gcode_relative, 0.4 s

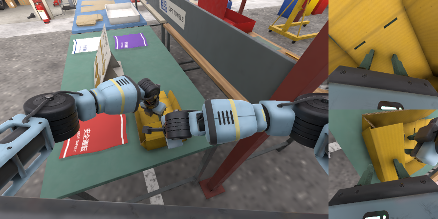R 469 9 877, 43 15 -89, 84 28 46, 57. L 609 69 816, 17 -9 -98, -47 -88 0, 50. Base. Camera 140 4 1395, 67 3 -74, 5 -100 0

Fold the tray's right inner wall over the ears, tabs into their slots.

T1 G91 G1 X-0.6 Y-1.2 Z0.4 A-0.4 B0.4 C0.0 S56.1
